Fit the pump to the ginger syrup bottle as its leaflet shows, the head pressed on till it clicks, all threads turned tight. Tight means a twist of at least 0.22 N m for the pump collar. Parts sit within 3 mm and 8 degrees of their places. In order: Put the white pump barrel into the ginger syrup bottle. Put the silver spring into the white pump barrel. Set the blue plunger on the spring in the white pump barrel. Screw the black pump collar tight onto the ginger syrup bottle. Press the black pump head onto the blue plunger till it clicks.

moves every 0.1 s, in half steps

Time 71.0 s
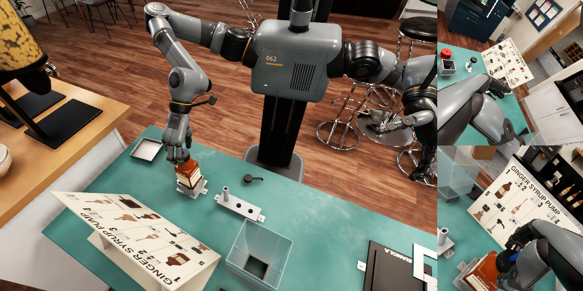C549 R461638362499600500469500405049t517514624i526579625m506580625r487540566e440578469 L591598323417525451445468577096t517513622i529394624m506393625r482393621e680626405

R497500500499410499500r500500501
R497498500499414499500
R496498501500418497500
R499500501500418497500
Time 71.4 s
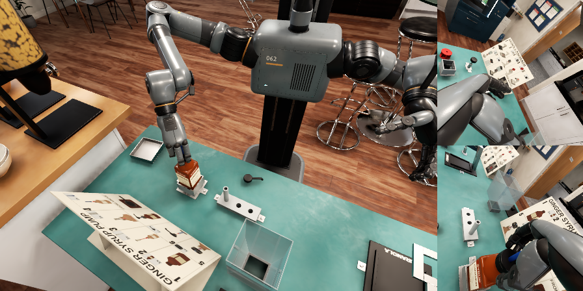C549 R461638363499600500532500405049t517514624i526579625m506580625r487540567e441578473 L591598323417525451445468577096t517513622i529394623m506393625r482393621e680626405

R500500500501418499500
R499498499501412499500e495484439
R499498499503404497500
R500496500503398497500
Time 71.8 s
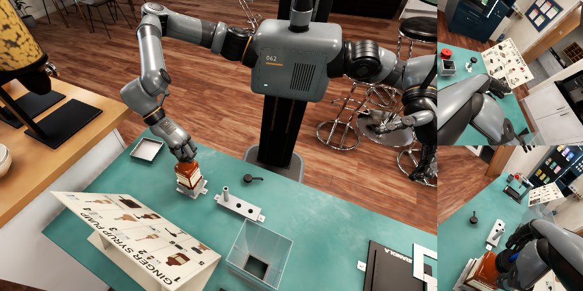C549 R460638363498600500584501446049t517514624i526579625m506580625r487540567e440575461 L591598323417525451445468577096t517513622i529394624m506393625r482393621e680626405

R500498500503398497500
R499498499503398497500e507504403
R499500499503398497500
R500498500501406499500
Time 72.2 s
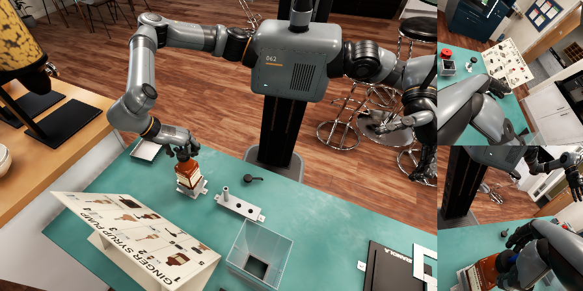C549 R460638363500600500598500517049t517514624i526579625m506580625r487540567e441576442 L591598323417525450445468577096t517513622i529394624m506393625r482393621e680626405

R500498500503422500500e516506433
R500498500503452500500
hold
hold
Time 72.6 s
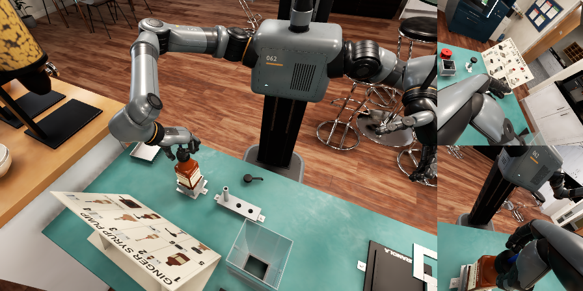C549 R460638363500600501589500545049t517514624i526579625m506580625r487540567e443577433 L591598323417525451445468577096t517513622i529394624m506393625r482393621e680626405

hold
R500500500t500505500i499494500m500494500
R500502500
Rt500505500m500494500
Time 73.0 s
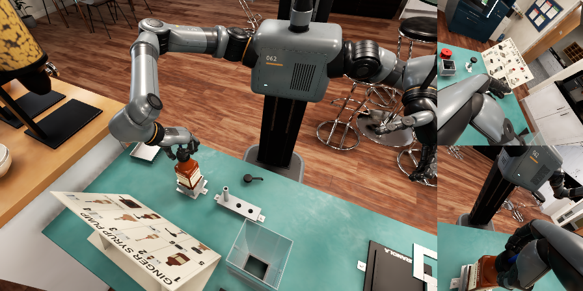C549 R460638363500600501589500545040t517518624i526574625m506575625r487540567e443577433 L591598323417525451445468577096t517513622i529394624m506393625r482393621e680626405

R500502500t500505500i499494500m500494500
R500502500t500504500i499494500m500494500
R500504500t500499500i500497500m500499500
Rt501509498i500495499m500495498r500500499
R499504499500504500500t502520495i499491497m500491496r500500497
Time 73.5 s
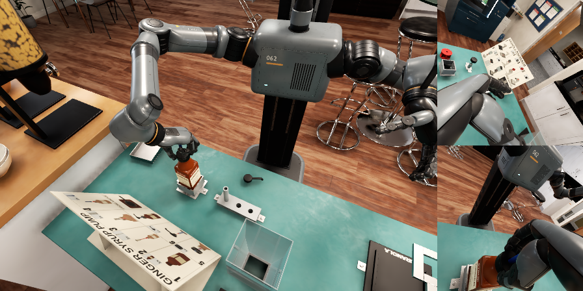C549 R460638363500600501589500545037t517519624i526571625m506572625r487540567e443578433 L591598323417525451445468577096t517513622i529394623m506393625r482393621e680626405

R500504500500530500500t502528492i499487496m500487495
R500504500499562501500t502526493r500500497
R501502501499586501500t502526493i499487497m500487496r500500497e487486573
R501502501499600501500r500500497
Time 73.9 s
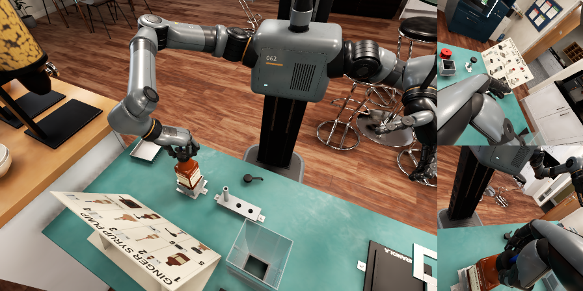C549 R460639363499600500600501507033t516521623i526570624m506571624r487540563e441576442 L591598323417525451445468577096t517513622i529394623m506393625r482393621e680626405

R500502500500608500500r500500497
R500502500500610500500
R500504500499604501500t504526493r500500497
R500504500499600501500
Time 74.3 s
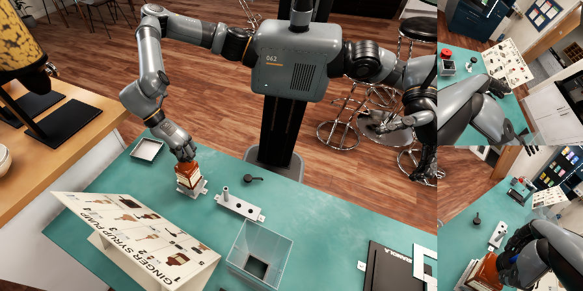C549 R461639363499600501576501436033t516521623i526570624m506571624r487540560e440576461 L591598323417525451445468577096t517513622i529394624m506393625r482393621e680626405

R499502499497594500500
R499502499497588500500r500501499
R500502500497584500500
R500502500497582500500
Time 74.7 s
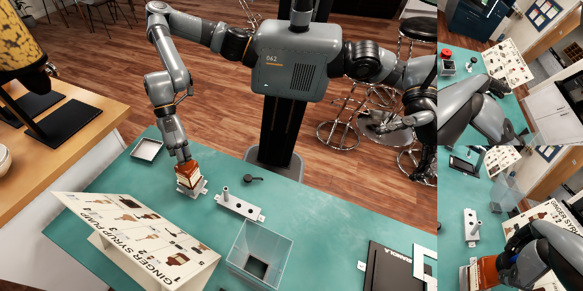C549 R461639362499600500521500402033t516521623i526570624m506571624r487541558e441577472 L591598323417525451445468577096t517513622i529394623m506393625r482393621e680626405

R501502499499582501500r500501499
R501502499500588500500
R499502499499600501500
R499502499499606501500r500501499e493486429
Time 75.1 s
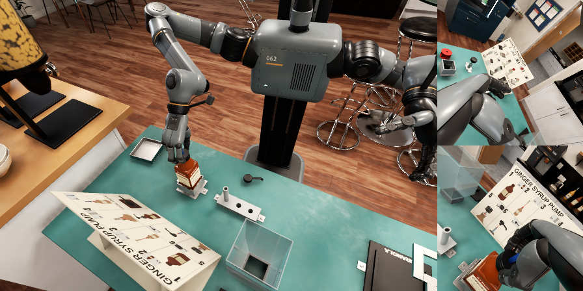C549 R461639362499600499457499410033t516521623i526570625m506571624r487542557e440578469 L591598323417525451445468577096t517513622i529394623m506393625r482393621e680626405

R499502499499608501500
R499500499500610500500
R497502500501608501500
R499502501501598501500
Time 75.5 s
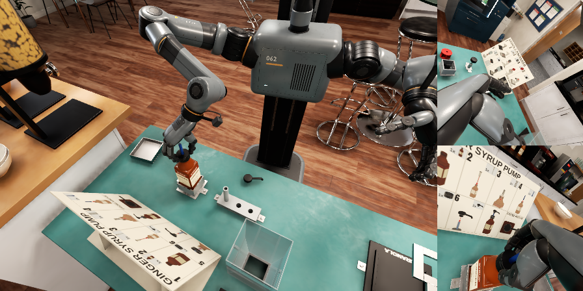C549 R460639361500600498406499467033t516521623i526570625m506571625r486542556e440574448 L591598323417525450445468577096t517513622i529394624m506393625r482393621e680626404

R499500501501586501500e522486416
R500500500501570501500
R500502503501556501500
R500502503501540501500t508526493m500485495
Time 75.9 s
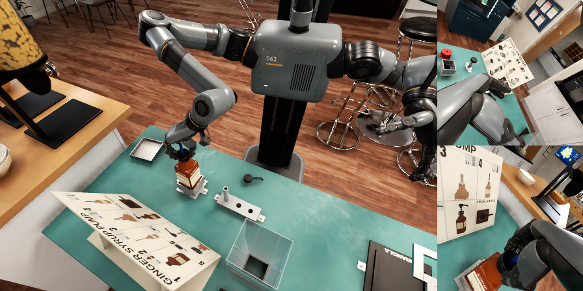C549 R460639361498600499402499519033t511522623i525568624m506572625r486542556e444573434 L591598323417525450445468577096t517513622i529394624m506393625r482393621e680626404

R500502506500530500500
R500502506501520499500t513526493
hold
hold
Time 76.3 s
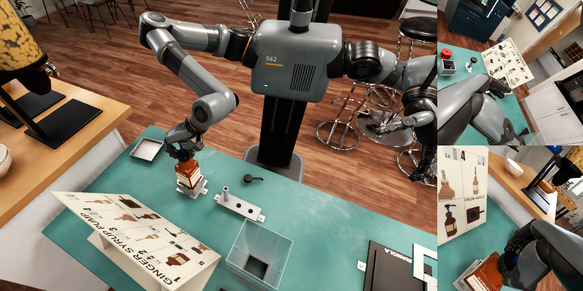C549 R460639361498600499405499532032t510521623i525567624m506573625r486542556e445573431 L591598323417525451445468577096t517513622i529394623m506393625r482393621e680626405

R501500504500504500500t511519496i499493498m500489497
Rt503506499i500498499m500497499
R501498504t499500500i500501500m500501500
Rt499499500i500502500m500501500
Rt500499500i500502500m500502500
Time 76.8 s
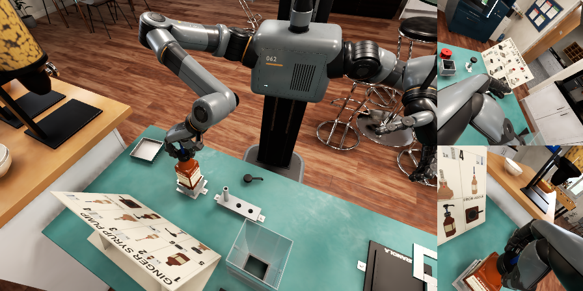C549 R460639361498600499406498533037t509519623i526569624m506574625r486542556e445573431 L591598323417525451445468577096t517513622i529394623m506393625r482393621e680626404

R501496501t500499500i500502500m500502500
Rt502495500i501507500m500506500r500499502
R500498500t504492500i501512500m500507500r500499505
Rt505494500i501512500m500505499r500499505
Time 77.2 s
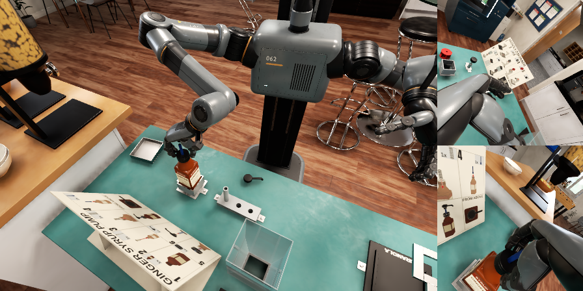C549 R460638361498600499406499533047t511515623i526576624m506579625r487542558e445573432 L590598323417525451445468577096t517513622i529394624m506393625r482393621e680626404

Rt505497500i501506500r500499505
R500500500500498500500i500501501r500499505
R500494500500490500500i500498500r500499505
R500488500500478500500
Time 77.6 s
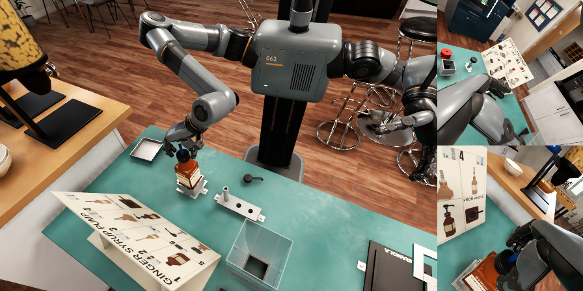C549 R460638361498600499405499531054t516512623i527582625m506581624r487540565e445573432 L591598323417525451445468577096t517513622i529394624m506393625r482393621e680626404

R501476501500460500500t501501501r500500502
R500464503500446500500
R500454503500438500500e488488563
R500450503500438500500
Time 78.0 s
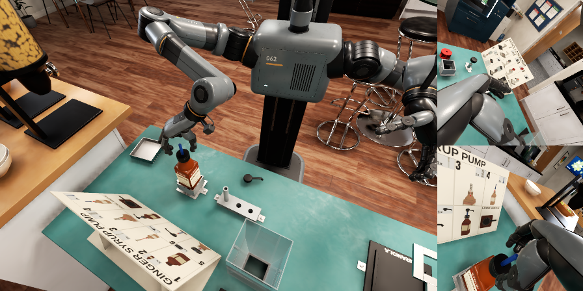C549 R460631362498600499400498495052t517513624i527581624m506581624r487540566e443571442 L591598323417525451445468577096t517513622i529394623m506393625r482393621e680626405

R501442501500436500500
R501436501500438500500
R510434502500436500500
R523438503501436499500
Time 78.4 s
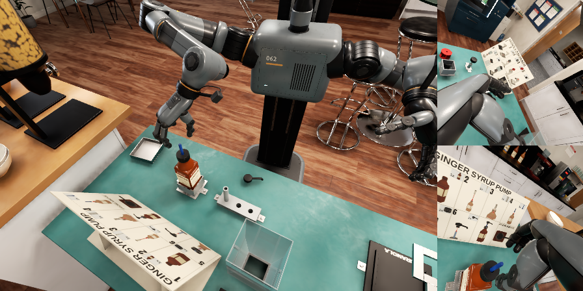C549 R461618362498600499414498449052t517513624i527581624m506581624r487540566e441571456 L591598323417525451445468577096t517513622i529394624m506393625r482393621e680626405

R542452504501436499500
R556466504500436500500
R565478505500436500500
R568484505501436499500
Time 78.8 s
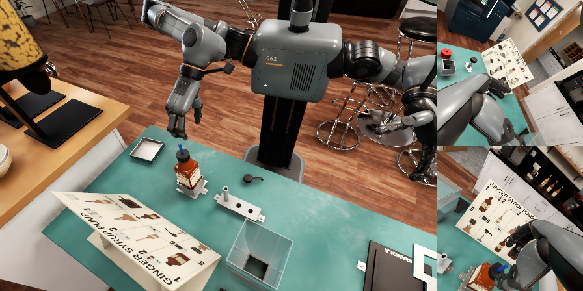C549 R473610363499600499447498415052t517513624i527581624m506581624r487540566e442571464 L591598323417525451445468577096t517513622i529394624m506393625r482393621e680626405

R566490506501436499500
R565494505501436499500
R566500503501436499500e504490504
R566508503501436499500
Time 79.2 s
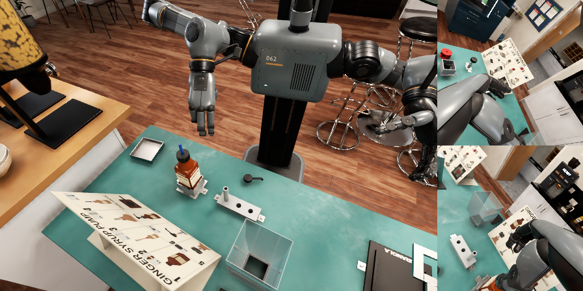C549 R487608364499600499492499400052t517513624i527581624m506581624r487540566e442570466 L591598323417525451445468577096t517513622i529394624m506393625r482393621e680626405

R565516505501436499500
R559524504501436499500
R555532503501436499500
R551540504503436497500
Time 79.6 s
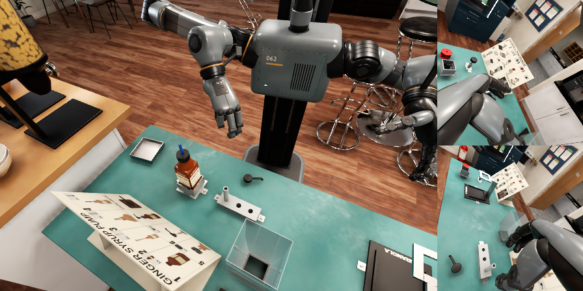C549 R500613365498600499539500408052t517513624i527581624m506581624r487540566e442569462 L591598323417525451445468577096t517513622i529394624m506393625r482393621e680626405

R544546503503434497500
R538550500501436499500
R534556501501436499500
R527558502501436499500e500506448
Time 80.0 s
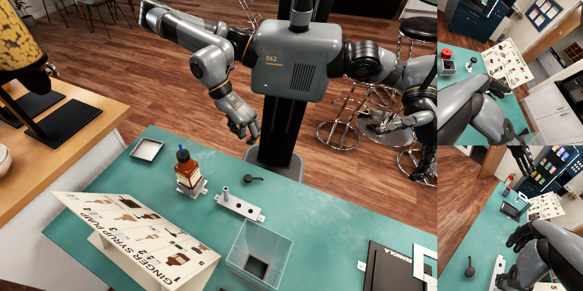C549 R508623365499600500577501436052t517513624i527581624m506581624r487540566e442570453 L591598323417525450445468577096t517513622i529394624m506393625r482393621e680626405

R521558502500434497500
R517556500500436500500
R514558500500436500500
R511560500500434500500
